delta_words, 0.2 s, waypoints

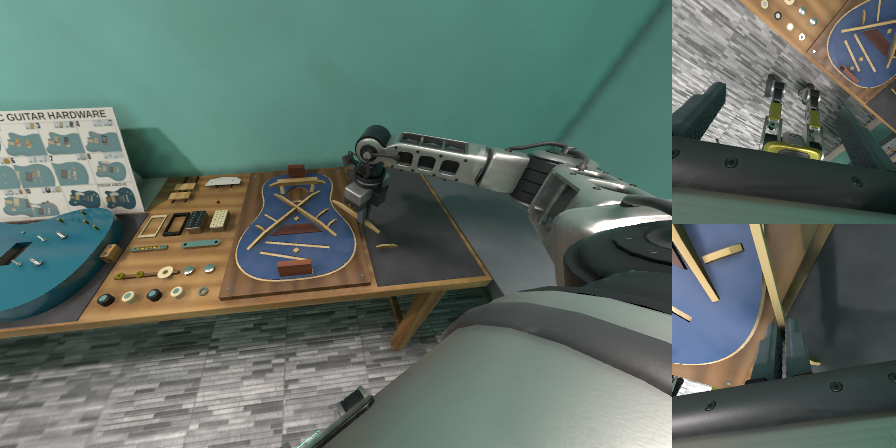R 73 422 426, -1 100 3, 71 -2 71, 6. L -351 -5 197, 0 100 0, 86 0 51, 110. Base. Head -31 46. Camera 491, 0 72 69, 100 0 0

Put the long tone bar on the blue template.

R left 36 up 2 near 14 tipaway 1 ccw 10 tipright 1 close 6 L right 0 E500499
